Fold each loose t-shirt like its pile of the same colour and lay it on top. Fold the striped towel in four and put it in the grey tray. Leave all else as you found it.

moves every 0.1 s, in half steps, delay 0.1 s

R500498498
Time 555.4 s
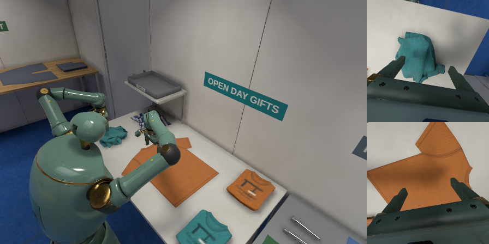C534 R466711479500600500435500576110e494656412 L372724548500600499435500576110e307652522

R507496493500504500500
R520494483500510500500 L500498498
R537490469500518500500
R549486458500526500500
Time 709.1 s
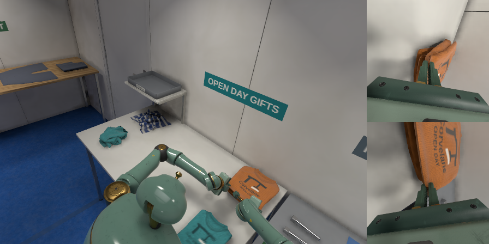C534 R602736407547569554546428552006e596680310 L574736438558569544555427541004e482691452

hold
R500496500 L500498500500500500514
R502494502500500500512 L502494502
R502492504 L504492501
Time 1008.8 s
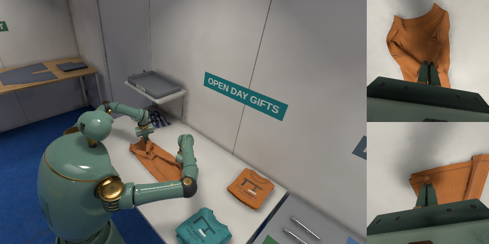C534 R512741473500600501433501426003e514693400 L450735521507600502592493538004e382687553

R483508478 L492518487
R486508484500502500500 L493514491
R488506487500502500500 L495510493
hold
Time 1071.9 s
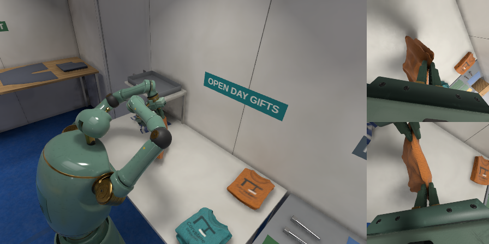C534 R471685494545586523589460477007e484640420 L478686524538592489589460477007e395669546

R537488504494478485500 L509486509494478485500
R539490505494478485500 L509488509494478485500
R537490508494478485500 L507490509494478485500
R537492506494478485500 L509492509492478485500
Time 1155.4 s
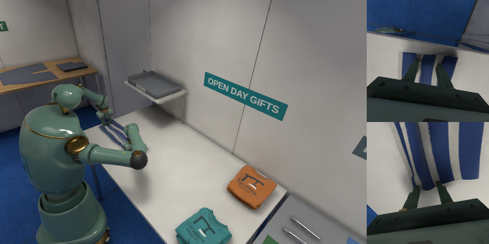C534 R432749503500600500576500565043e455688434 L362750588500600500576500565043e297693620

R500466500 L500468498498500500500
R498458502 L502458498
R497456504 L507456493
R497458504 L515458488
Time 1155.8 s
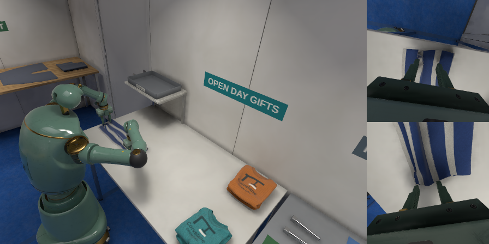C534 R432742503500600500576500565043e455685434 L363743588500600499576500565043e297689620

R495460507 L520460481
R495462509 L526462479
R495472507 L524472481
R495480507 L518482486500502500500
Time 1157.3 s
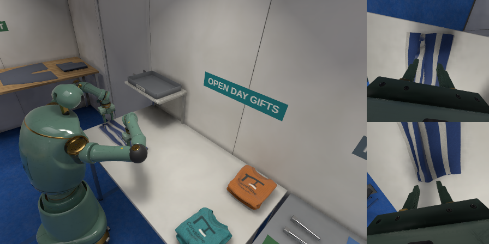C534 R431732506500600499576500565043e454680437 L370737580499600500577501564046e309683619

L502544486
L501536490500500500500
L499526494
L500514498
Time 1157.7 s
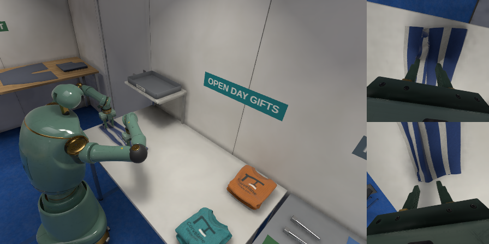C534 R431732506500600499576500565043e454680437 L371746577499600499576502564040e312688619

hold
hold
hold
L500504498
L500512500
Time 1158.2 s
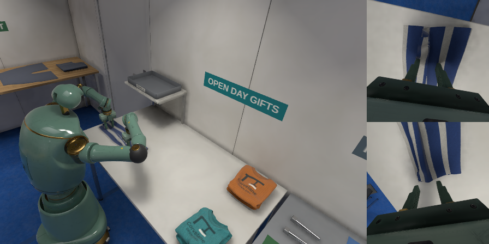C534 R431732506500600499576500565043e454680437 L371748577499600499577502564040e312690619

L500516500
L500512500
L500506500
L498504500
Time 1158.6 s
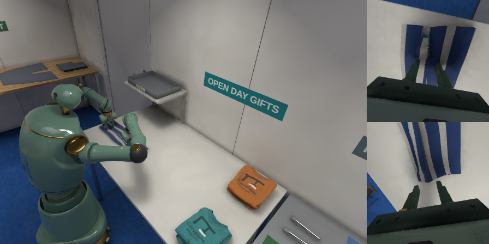C534 R431732506500600499576500565043e454680437 L371751577499600499577502564040e313692619

hold
L500504500
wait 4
L498504500500498500500
L498506500498498502500
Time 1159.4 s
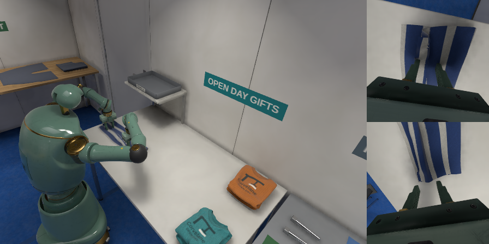C534 R431732506500600499576500565043e454680437 L371751577498600499576502564040e313692619

L500506500497500504500
L500506500495500507500
L498504500
L498506500498500502500
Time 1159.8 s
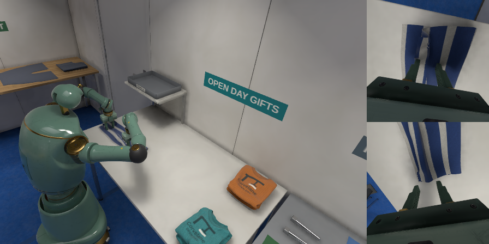C534 R431732506500600499576500565043e454680437 L371751577495600496576506565039e313692619

hold
L498504500
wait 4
L498504500500500500500
L498506500502500498500
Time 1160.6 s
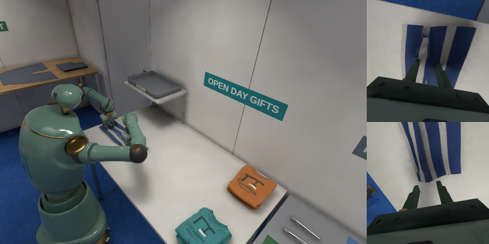C534 R431732506500600499576500565043e454680437 L371750577495600496576506565040e313691619

L500506500502500498500
hold
hold
hold
L498506498500500500505
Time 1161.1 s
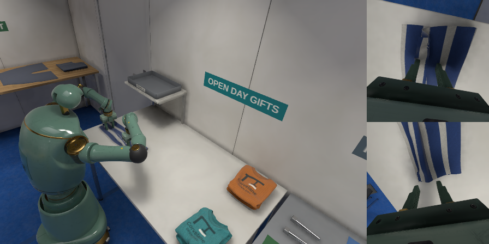C534 R431732506500600499576500565043e454680437 L371751577497600497576504565040e313692619

L496506497
L496506497500500502506
L494506497
L494506497498500500505
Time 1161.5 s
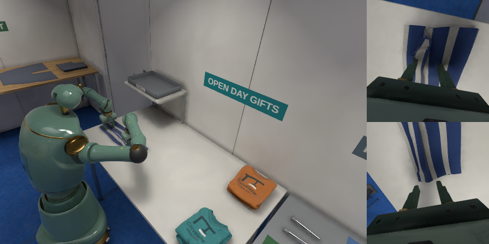C534 R431732506500600499576500565043e454680437 L370751576497600498576504565050e313691619

L491506495
L494506497498500502500
L496506497
hold
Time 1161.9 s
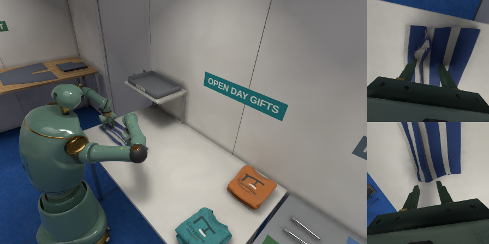C534 R431732506500600499576500565043e454680437 L370751576497600498576503565055e312692619

hold
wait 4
L496506497500500500505
L493506495
L494506497498500502506
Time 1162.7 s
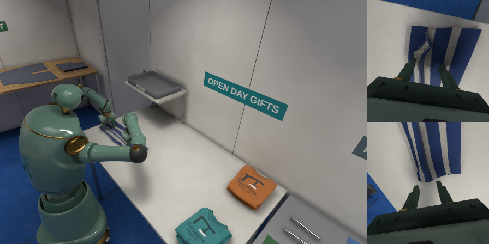C534 R431732506500600499576500565043e454680437 L369751576498600498576503565060e312691619

L493506495498500502500
L493506495500500500505
L491506495
L493506495500500502506
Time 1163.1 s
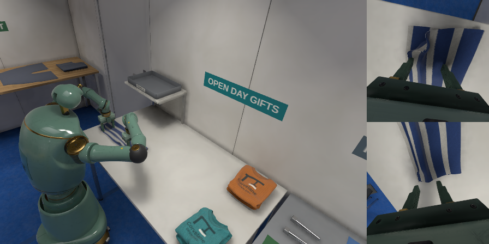C534 R431732506500600499576500565043e454680437 L368751575498600498576502565070e312691619

L493506495
L495506495
L496506497
L496506499498500500500
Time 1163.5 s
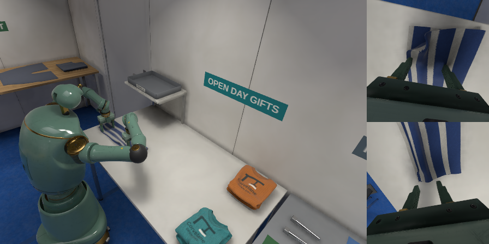C534 R431732506500600499576500565043e454680437 L368751574498600499576503565076e312691619

hold
hold
hold
R496498502502494500500 L498490498
R495498505502488498500 L498474498502500500497
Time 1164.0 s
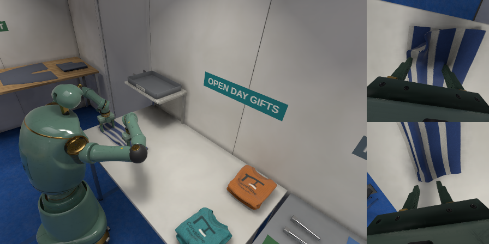C534 R431732506500600499576500565043e454680437 L368751574498600498576503565076e311691619

R491498507502482498500 L500462500502508500500
R487500510502476498500 L504458501502516500500
R482500514503470496500 L514462502500524500500
R480500517503468496500 L525466505500530500497
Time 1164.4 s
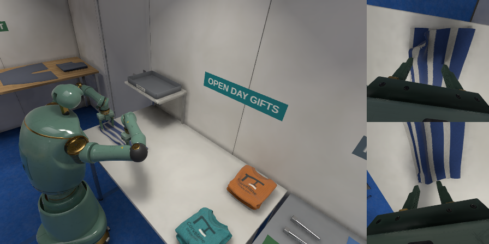C534 R429732507501600501567498574043e455679439 L368744574498600499580502560073e312687619

R480500517501466496500 L533470508502532498507
R478500517501466496500 L539474509502532498497
R476500517501468496500 L541480507500534500500
R476498517501468496500 L543484505502534500500
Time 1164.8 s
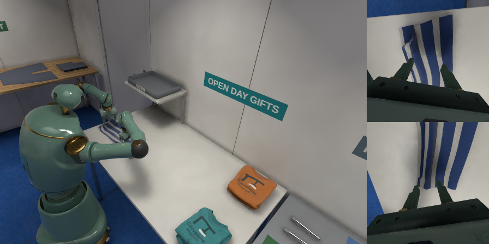C534 R425732511504600503547495588043e455678444 L375737576499600500592501540067e317684618

R476500519501468496500 L539490503502532498497
R476500519501468496500 L534494502502532498495
R474500521500468496500 L532498500500532500500
R474500521500468496500 L530500496500532500500
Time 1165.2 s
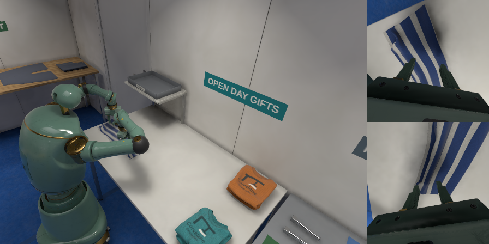C534 R420732515507600505524493597043e455676450 L383735577499600500599501516062e323685616

R474502521500470496500 L530500496500534498500
R474502521500470496500 L530500496502534498495
R474500521500468496500 L530500494502532500500
R474500521500468496500 L529500492500532500500
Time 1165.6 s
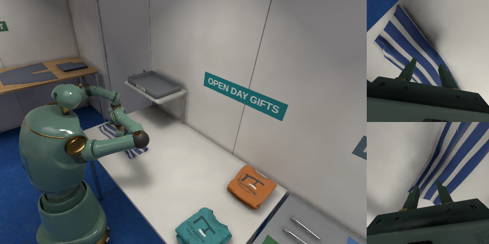C534 R414733520509599506501494600043e454674459 L390735576500600500600500491057e329688614

R473502524500470496500 L529500490500534500500
R471504526500470496500 L529500492500534500495
R469504528500468496500 L529502488500532498500e529522486
R469504530500468496500 L529502486502532498500e528524484
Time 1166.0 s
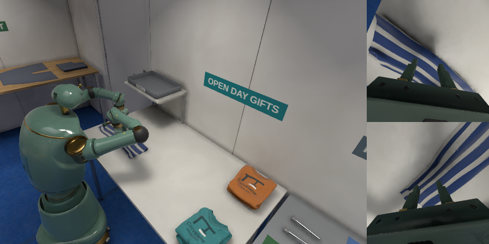C534 R409733525510599507478495597043e452673467 L397736575499600500594501467052e336691611

R470504532500470496500 L528502484502532500500
R468504532500470496500 L528502480500532500495
R466508534500470496500 L525506477500532500500
R466512536499472494500 L525510475500532498497
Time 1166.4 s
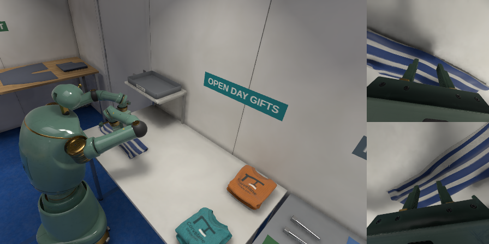C534 R402735532511599509456497590043e449671477 L403736571499600500583501445047e342695607

R465520541500476496500 L525520473500528498500
R463528541500480496500 L525530473502524500500
R468530534500484498500 L521532475502520500500
R475524525500488498500 L516524480500514498500
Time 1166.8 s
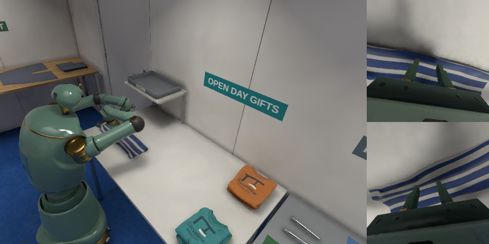C534 R395739540513599510440500580043e443672489 L408741566499600500570501428044e348700602

R486512514 L509512489
R495502505 L501504496500502500503
hold
L500498498500500500495
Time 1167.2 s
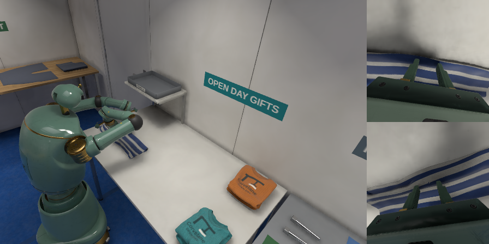C534 R392742544513599511436501577043e440673494 L411744563500600500565500424047e351703600

hold
hold
R500506500500496500500 L500506502500498500500
R500512502500494500500 L500512502500496498500
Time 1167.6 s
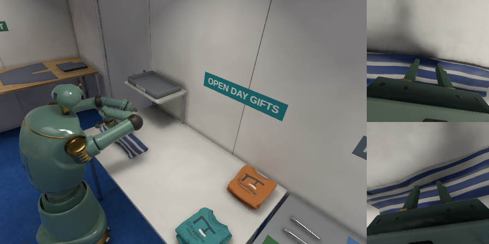C534 R392742544513599511436500576043e440673494 L411744563500600500565500424042e351703600

R500514504500494498500 L499514504500494498500
R500514504500494498500 L498514502500494500500
R500514502500492500500 L498514502500494500500
R502514502500494500500 L500514502500494500500
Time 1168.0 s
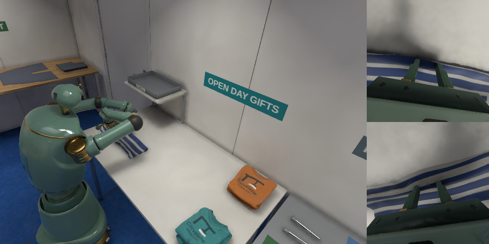C534 R392746545513598511432501573043e440675495 L411748564500600500568500427042e350705600

R500508502
R498502500500498500500 L498502500500498500500
R498498498500498500497
R500498498502500500509
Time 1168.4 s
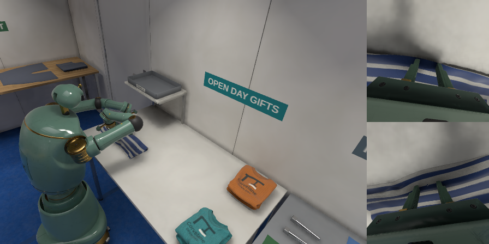C534 R392747545513599511430501571043e440676495 L411749564500600500570500428042e349707600

hold
R500500500500500500500
hold
hold
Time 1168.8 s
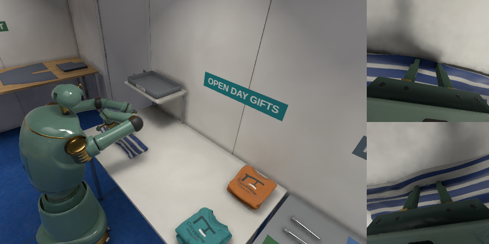C534 R392747545513598512430501571042e441676495 L411749564500600500570500428042e349707600

hold
L500500500
R498504500 L500504500
R498506500 L500506498
R500506498 L498506498
R500506498 L498506498
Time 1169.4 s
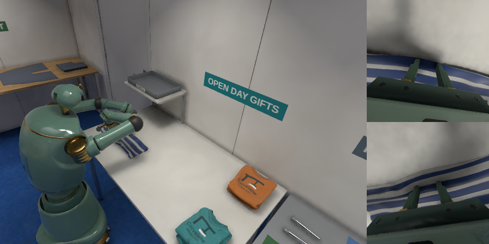C534 R392748545513598512430501571042e440676495 L411750564500600500570500428042e349707600

R500508498 L500506500
R500508500 L500506500
R500510498 L500508500
hold
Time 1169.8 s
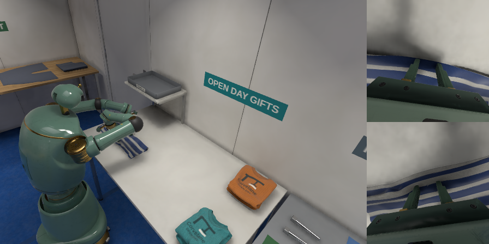C534 R392749545513598512430501571042e441677495 L411751564500600500570500428042e349708600

R500508500
L500506500
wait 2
R500508498500500500493 L500506500500500500494
R500506498
hold
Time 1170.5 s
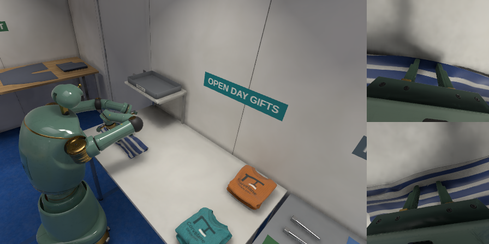C534 R392749545513598512430500571036e441677495 L411751564500600500570500428042e349708600

hold
R500506500498500500494 L500506500500500498493
hold
R500508500
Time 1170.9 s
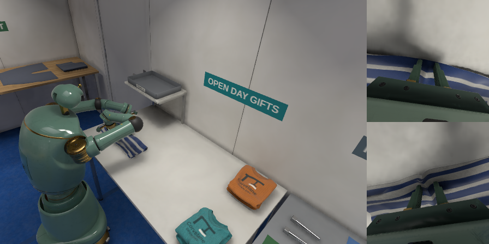C534 R392749545513598512430501571030e441677495 L411751564500600500570500428030e349708600

hold
R500506498500500500494 L500506500500500500494
hold
hold
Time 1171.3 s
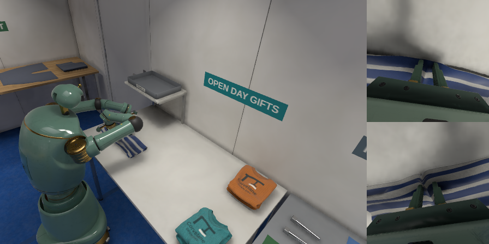C534 R392749545513598512430501571024e440677495 L411751564501600500570500428024e349708600

R500508498
R500508498500500500494 L500506500500500500493
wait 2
L500508500
R502506500498500500493 L500506500500500500493
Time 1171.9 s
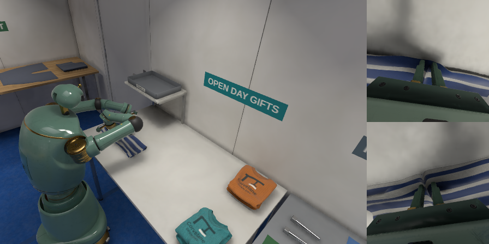C534 R392749545513598512430501571019e440677495 L411751564500600500570500428018e349708600

hold
R500508500
L500508500
R500508500500500500495 L500508500500500500495
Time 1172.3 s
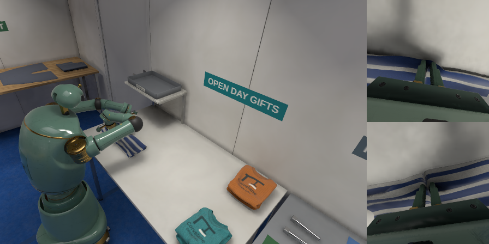C534 R392749545513598512430501571013e440677495 L411751564500600500569500428013e349708600

L500506500
hold
R502506498
L500508500500498500495
R500508500
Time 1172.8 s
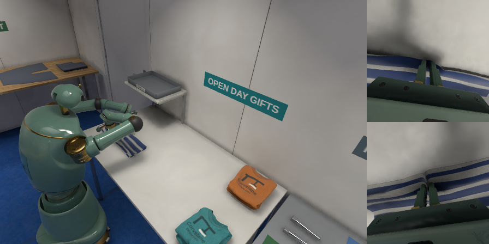C534 R392749545513598512430501571008e440677495 L411751564500600500570500428009e349708600

L500506500500500500500
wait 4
L500508502
hold
hold
L500506500
hold
hold
hold
L500508500
hold
hold
L500506502
hold
hold
L500508500
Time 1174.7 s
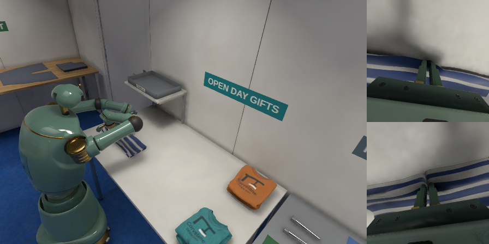C534 R392749545513598512430501571008e440677495 L411751564501600500570500428009e349708600

hold
hold
L500506500
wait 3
R500506498
L500508502
hold
R500508500
L500506500
hold
hold
L500508500
hold
hold
L500506500
hold
hold
L500508502
hold
L500506500
hold
hold
L500508500
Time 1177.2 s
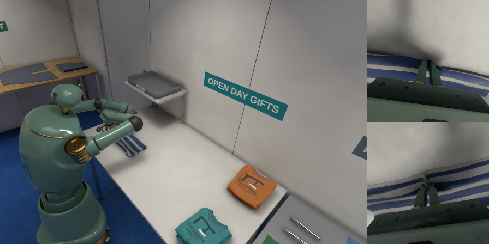C534 R392749545513598512430501571008e440677495 L411751564501600500570500428009e349708600

hold
hold
L500506500
hold
hold
L500508502
hold
hold
L500506500
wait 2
R502500498 L500500500
R502492498500502500500 L502494498
R504482498 L503482496500502500500
R503470496500502502500 L503470494
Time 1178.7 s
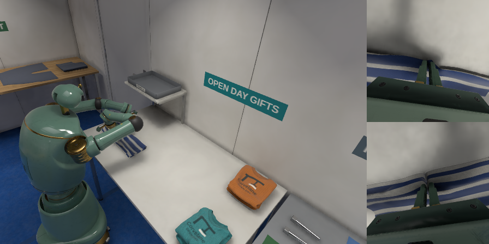C534 R392748545514598511430501572008e440676495 L411750564500600500570500428006e349707600

R503466496500504502500 L503468494500504500500
R503468496 L503468494
R503468496500504500500 L503466494500502500500
R503466496 L503466494500502502500
